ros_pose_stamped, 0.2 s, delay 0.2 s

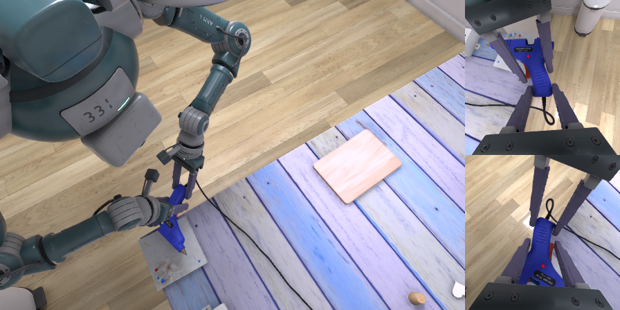R 205 -11 74, -6 43 -90, 94 33 9, 50. L 192 29 77, 9 -50 -86, -100 -4 -9, 40. Camera 503 -77 865, -31 32 -90, 76 65 -3
right_pose: {position: {x: 0.2047, y: -0.0115, z: 0.0738}, orientation: {x: -0.554, y: -0.802, z: -0.164, w: 0.152}}
right_gripper: {position: 0.0501}
left_pose: {position: {x: 0.1924, y: 0.0287, z: 0.0772}, orientation: {x: 0.686, y: -0.677, z: 0.217, w: 0.151}}
left_gripper: {position: 0.0398}

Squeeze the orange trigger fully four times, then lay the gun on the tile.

right_pose: {position: {x: 0.2037, y: -0.0126, z: 0.0738}, orientation: {x: -0.553, y: -0.802, z: -0.164, w: 0.153}}
right_gripper: {position: 0.0294}
left_pose: {position: {x: 0.1943, y: 0.0299, z: 0.0775}, orientation: {x: 0.690, y: -0.673, z: 0.220, w: 0.149}}
left_gripper: {position: 0.0303}
